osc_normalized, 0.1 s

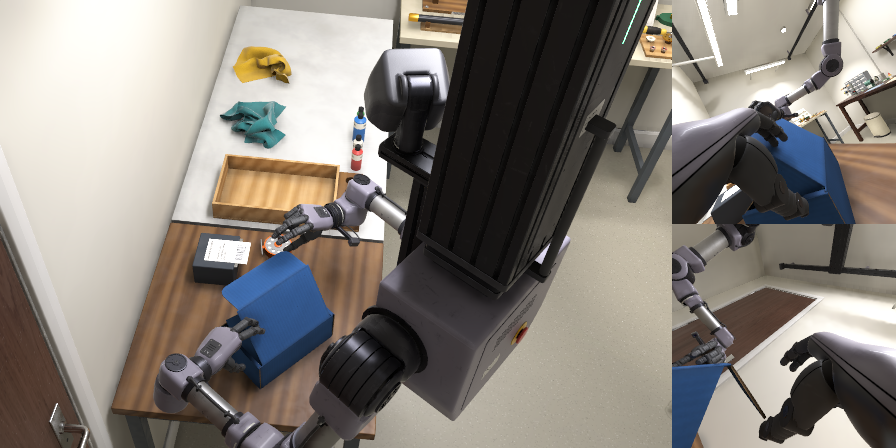R 527 -126 244, 33 86 -39, -10 45 89, 79, tips 15 0 125, 25 93 125, 5 94 125, -11 40 66, -27 38 59. L 422 98 150, -5 -68 -73, -15 73 -67, 81, tips 15 1 124, 25 -94 125, 5 -96 125, -11 -40 66, -27 -38 59. Base. Camera -256 712 1562, 41 -54 -73, -76 -65 6

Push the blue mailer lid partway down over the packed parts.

[0.004, 0.114, 0.019, -0.004, 0.059, 0.049, -0.64, 0.000, 0.000, 0.000, 0.000, 0.000, 0.000, 0.000, 0.000, 0.000, 0.000, 0.000, 0.000, 0.000, 0.000, 0.000, 0.000, 0.000, 0.000, 0.000, 0.000, 0.000, -0.65, 0.000, 0.000, 0.000, 0.000, 0.000, 0.000, 0.000, 0.007, -0.003, 0.000, 0.000, 0.000, 0.000, 0.000, 0.000, 0.000, 0.000, 0.000]
